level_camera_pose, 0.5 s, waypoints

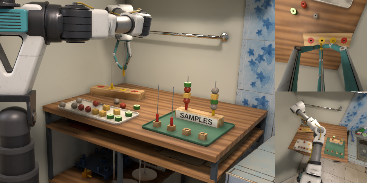R -66 334 1759, 0 100 -1, -58 1 82, 7, tips 0 -9 199, 9 5 199, -9 5 199. Base. Camera 501, 1 26 97, 100 -2 0
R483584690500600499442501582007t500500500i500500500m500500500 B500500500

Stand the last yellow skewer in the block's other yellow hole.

R483584692500600500442500582000t500506498i490495496m510494496
